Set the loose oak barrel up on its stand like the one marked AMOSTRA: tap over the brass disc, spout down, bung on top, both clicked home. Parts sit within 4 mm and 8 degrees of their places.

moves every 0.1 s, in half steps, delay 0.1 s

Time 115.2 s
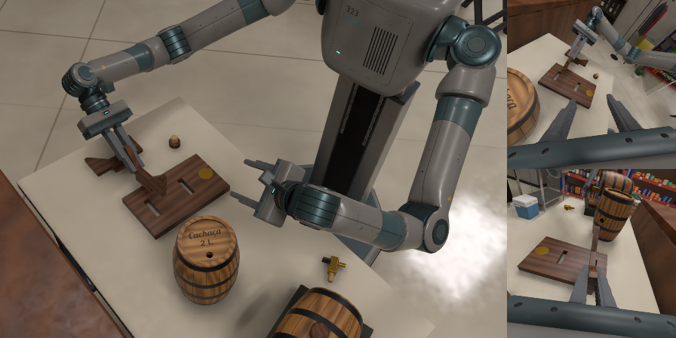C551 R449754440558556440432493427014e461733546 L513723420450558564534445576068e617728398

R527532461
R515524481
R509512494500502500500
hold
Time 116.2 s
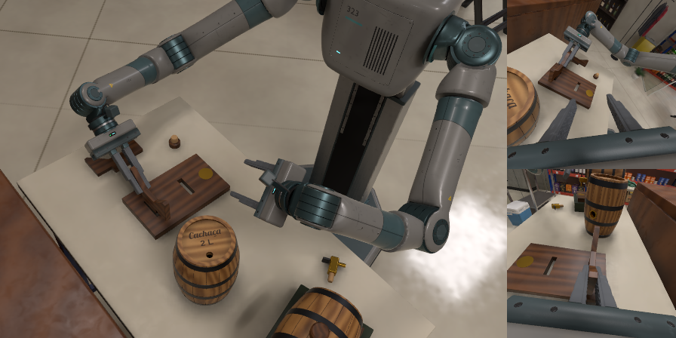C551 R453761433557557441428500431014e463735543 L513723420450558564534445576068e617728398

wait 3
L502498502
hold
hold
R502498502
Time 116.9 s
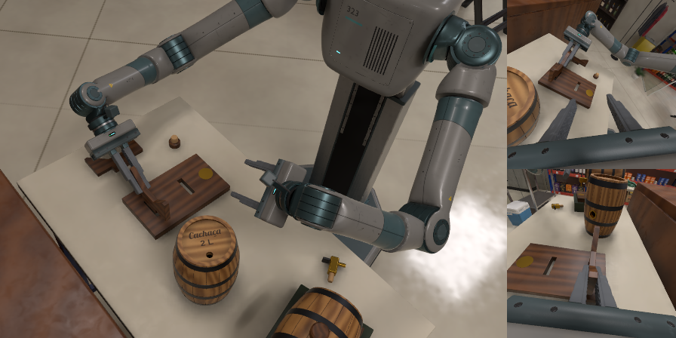C551 R453760433557557440428500431014e463735542 L514723420450558564534445576068e618728398

R504502501
R504508501
R506512501
R506514501
R504514501
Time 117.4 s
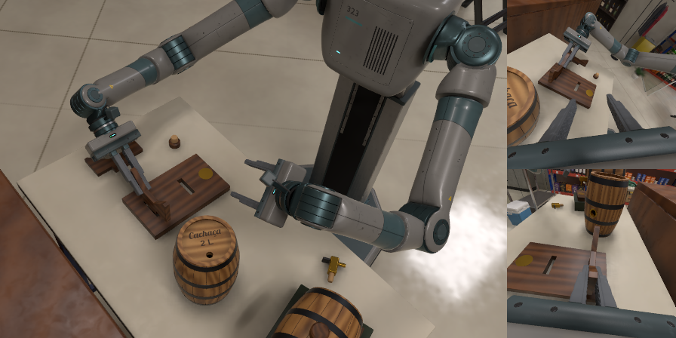C551 R453762433557557440428500431014e463736543 L514723420450558564534445576068e618728398

R504512501
hold
hold
hold
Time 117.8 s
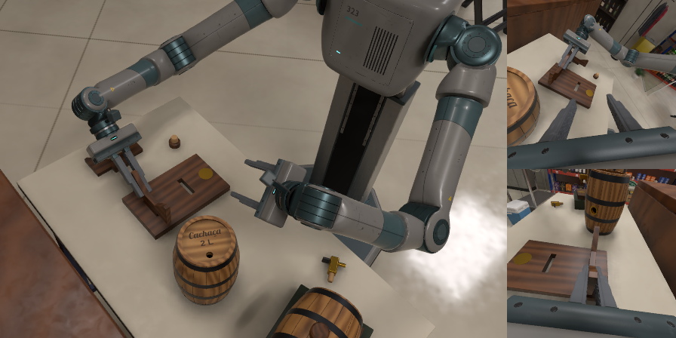C551 R454764433556557440427500431014e464737543 L514723420450558564534445576068e618728398

R502498502
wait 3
R504500501
R504502501
R502510502
R502516502
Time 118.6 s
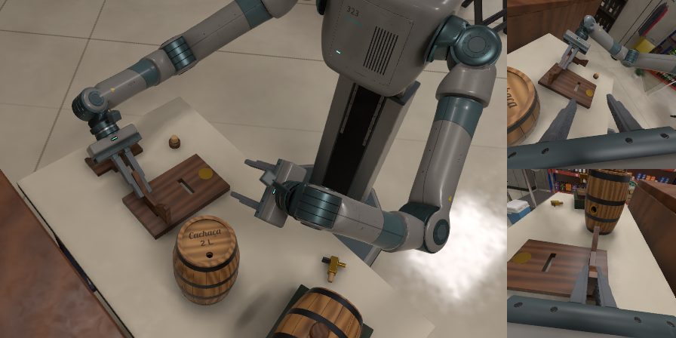C551 R454765433556557440427500431014e464737543 L514723420450558564534445576068e618728398

R502516502
R502512500500500500526
hold
hold
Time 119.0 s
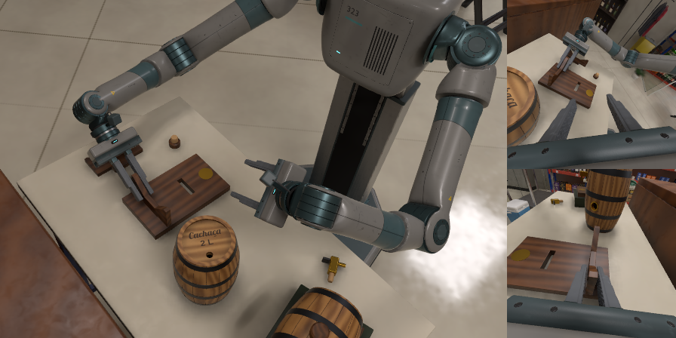C551 R454768433557557440428500431040e465738542 L514723420450558564534445576068e618728398

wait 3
R504496501
R503490504
R499480506
R492458514
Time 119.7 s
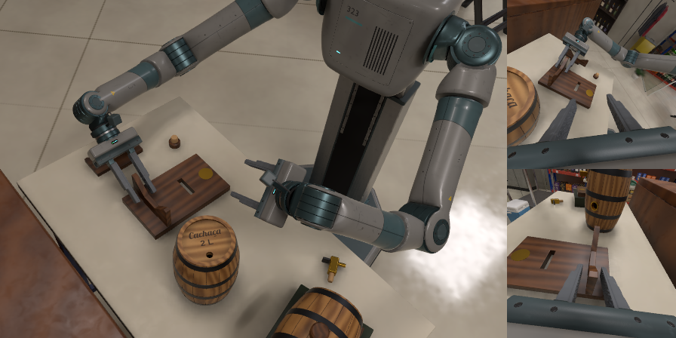C551 R454767433557557440428500431040e465737543 L514723420450558564534445576068e618728398

R483434519500502500503e483478505
R477418529502508500500e481476518
R473418533504516501509
R473440539510534500500
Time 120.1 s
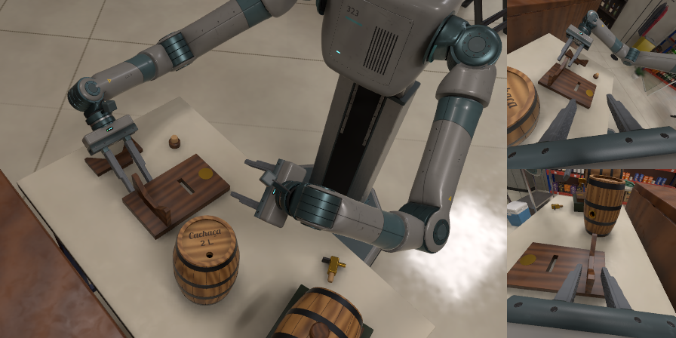C551 R450757436555557439426500433050e462735545 L514723420450558564534445576068e618728398

R469466544514554499509
R466492551518572499500
R465506555520582498508e515510615
R466514557520588500500e517508605
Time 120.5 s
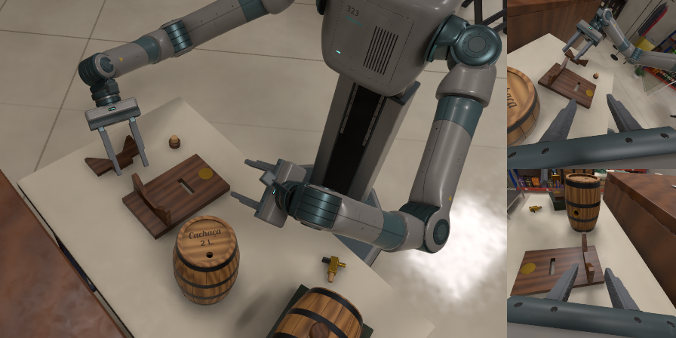C551 R444753445530564430407506465067e462734564 L514723420450558564534445576068e618728398

R466516557520590500500e519508586
R466516559520590500500e518508564
R467516563520590498500e519512537
R465516567522590498500e518520511
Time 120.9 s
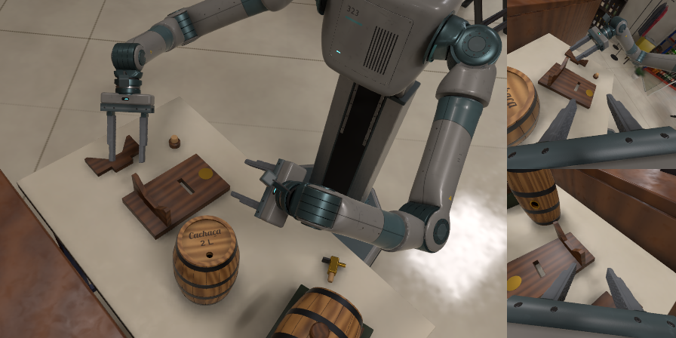C551 R438756454494573432401507516067e465735577 L514723420450558564534445576068e618728398

R465516567520590500504
R469514565520584500500
R474512560518576501500
R481508544514556499497
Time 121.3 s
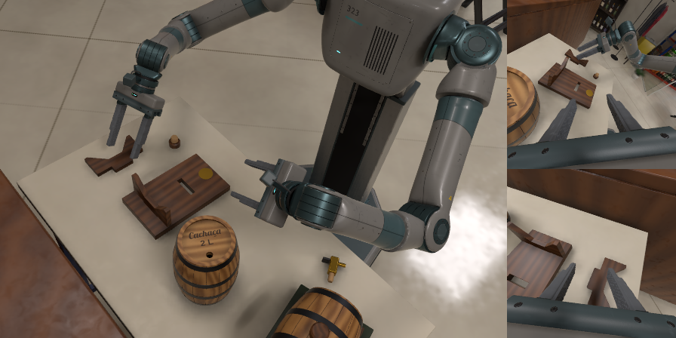C551 R432759465466580450420503560071e468739575 L514723420450558564534445576068e618728398

R489506530510536500500
R497502515506518501500
hold
R503498504502504500500
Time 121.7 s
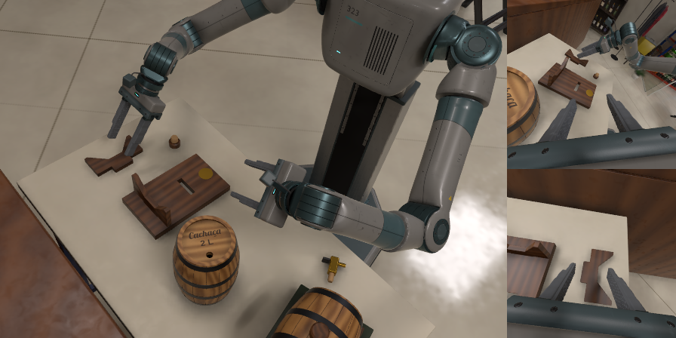C551 R431760469458582460431500572068e468741572 L514723420450558564534445576068e618728398

hold
hold
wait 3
R502502500
R502508498
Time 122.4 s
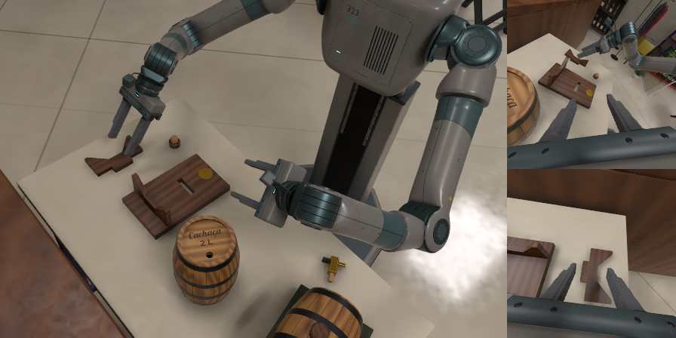C551 R431760469458582461431500573068e468741572 L514723420450558564534445576068e618728398

R499524494
R497540492
R496552491500498500500
R494556489
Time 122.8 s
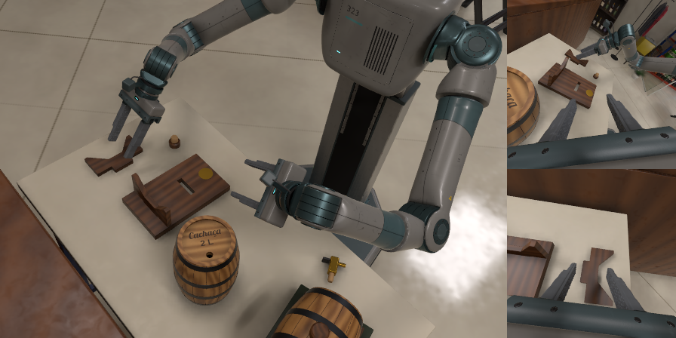C551 R430765468459582461431500573068e470743572 L514723420450558564534445576068e618728398

R494550491
R497540492
R499524494
R500512498500500502460
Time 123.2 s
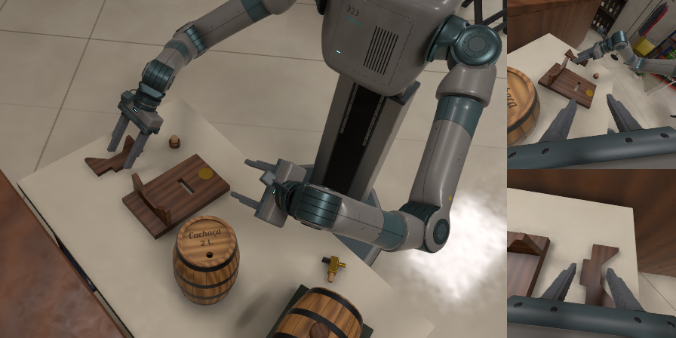C551 R429773466459582460431500572068e472745572 L514723420450558564534445576068e618728398

R502504500500500502460
R502500500500500500460
R502500500500500500490
R502500500500500500490
R502500502500500500490
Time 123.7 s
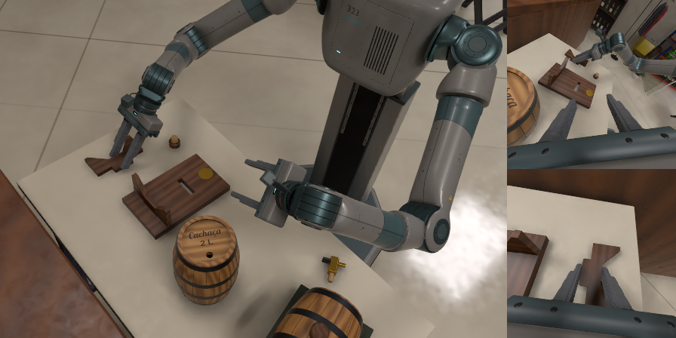C551 R429774466459582460431500572044e472745572 L514723420450558564534445576068e618728398

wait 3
R502494500
R504484499
R508460499500494502500
R513434496501486504500
R529414491504468509500
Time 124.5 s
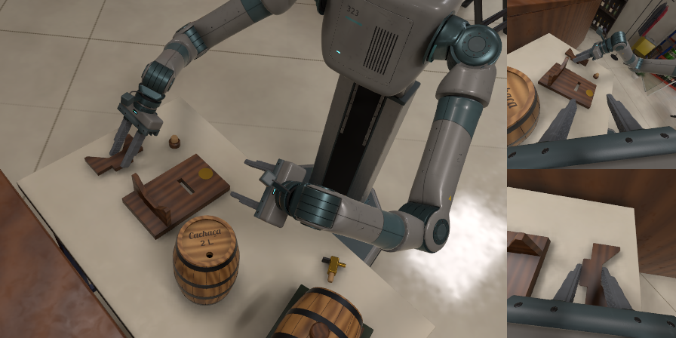C551 R429769466459582459429499570044e471744572 L514723420450558564534445576068e618728398

R546402486506450513500
R561400479507432517500
R571402477507420519500
R575410476506414521500
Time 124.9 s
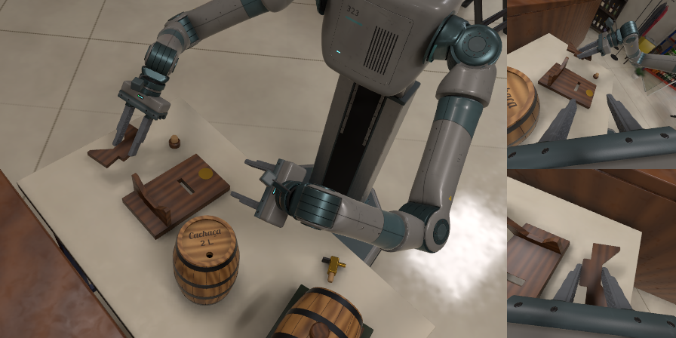C551 R438754463467580450410490543044e463734574 L514723420450558564534445576068e618728398

R579420476505412526500
R579432474501412528500e474454513
R581442473497414531500
R581452473494414534500
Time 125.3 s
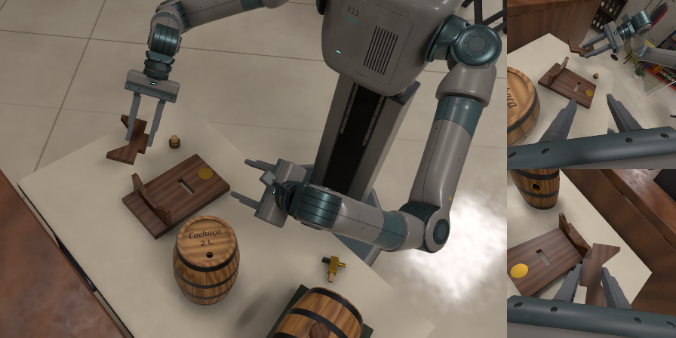C551 R450742458482577439403474496044e458725577 L514723420450558564534445576068e618728398

R581456475490416534500
R583464475486416537500
R581468475483418540500 L502498502500500500491
R583478475479418542500 L494502509
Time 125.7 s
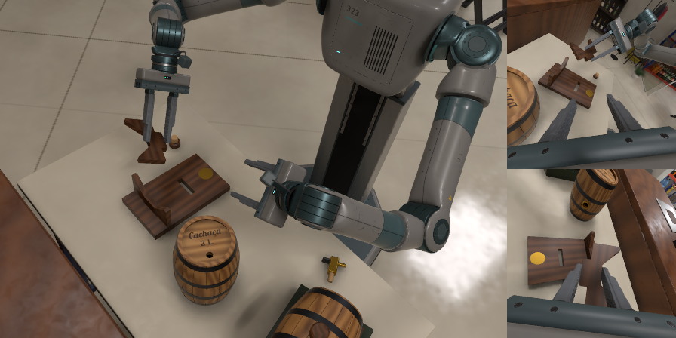C551 R463736454498571430423454455044e456721579 L514723420450558564534445576059e618728398

R583486475475420543500 L483506519500500500483
R583500475472424546500 L458514540
R581512477470428546500 L441520555
R574518481469434544500 L441520557
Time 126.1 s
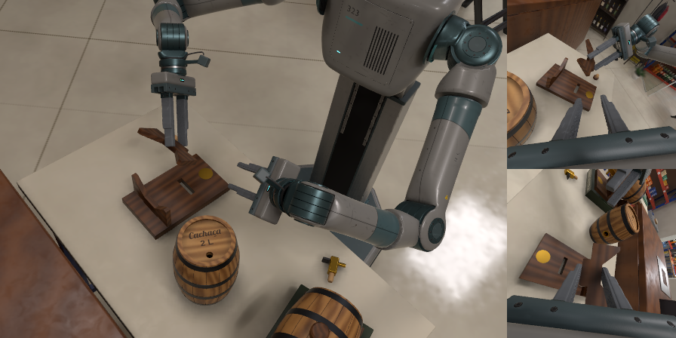C551 R474736450512563424457434438044e457720581 L510725423450558564534445576042e615728399

R566520482472442538500 L455516543
R549516487479456528500 L478508524
R535510492487472519500 L492502510500500502503
R520504496494486509500
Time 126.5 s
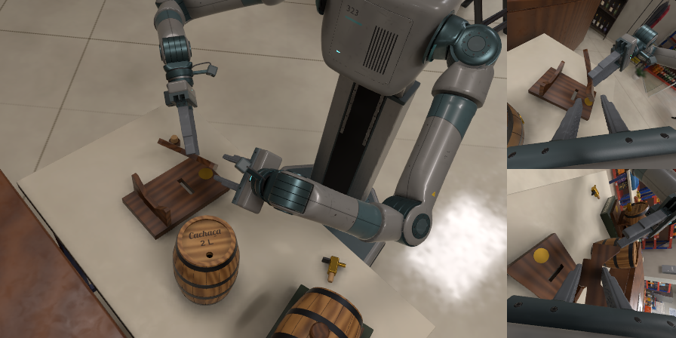C551 R484739447525555420493419442044e458723583 L502728430450558564534445576045e609730403

L502496502500500502495
R504498501
hold
hold
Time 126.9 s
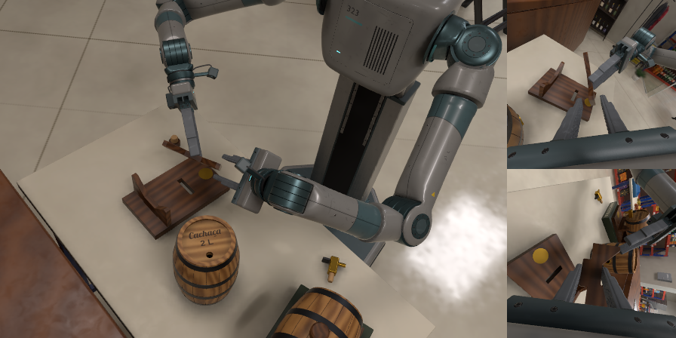C551 R485739447526555421496418442044e459723583 L502727430449557564535445576040e609730403

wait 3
L501502504
L496508511500500498500
L484520525
L472532538
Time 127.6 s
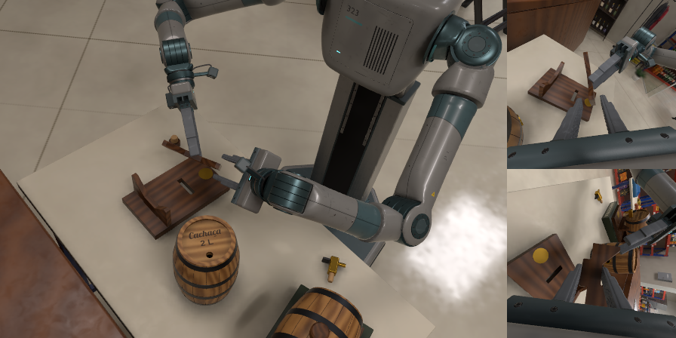C551 R485739447526555421496418442044e458723583 L501728431450558564534445576040e608730404

L462542549500498498500
L459546554e466526537
L464540549
L473532541500500500500
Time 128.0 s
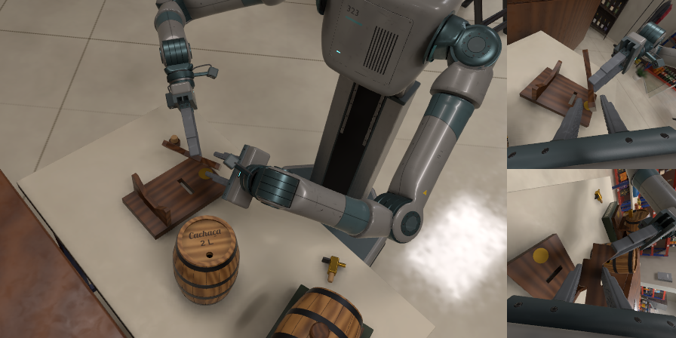C551 R485739447526555421496418442044e458723582 L495735439450558564533444576040e603734409

L482520526
L493512516500500500460
L497504507
hold
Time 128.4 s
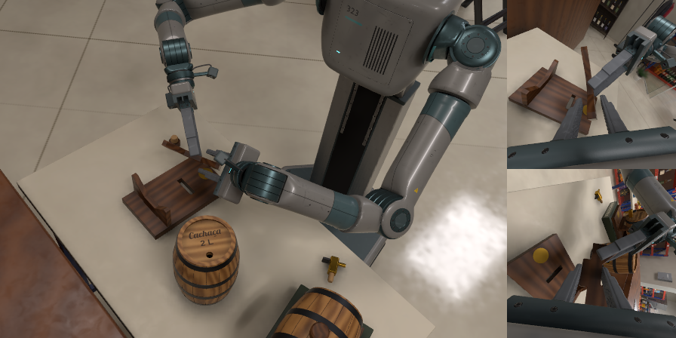C551 R485739447526555421496418442044e458723582 L491739443450558564533444576017e602736411

hold
hold
hold
R504498499498500500524
hold
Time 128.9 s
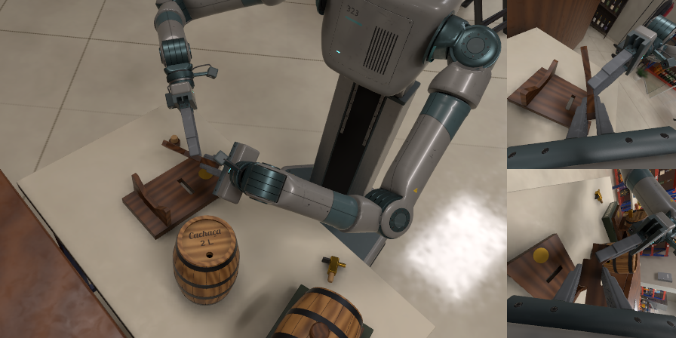C551 R485739447526555421496418442049e458723583 L491739443450558564533444576013e601736411

hold
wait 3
R502496502
R501494506 L504498501
R501488514
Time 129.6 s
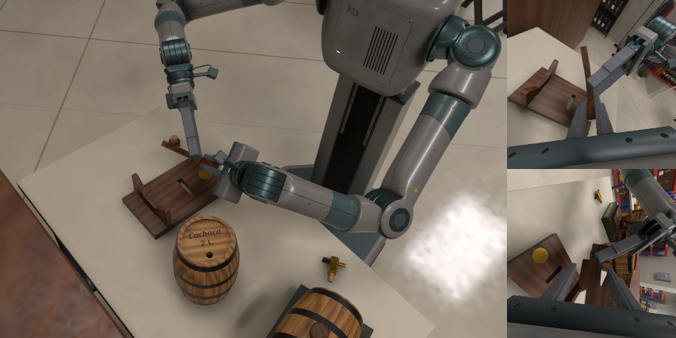C551 R485739447526554420496418443068e459723583 L491739443450559564533444576013e601736411

R499476529500498502500
R501462540501492504500
R516444546497480507500 L500500502496502503500
R540432544496464511500 L496506503491508506500
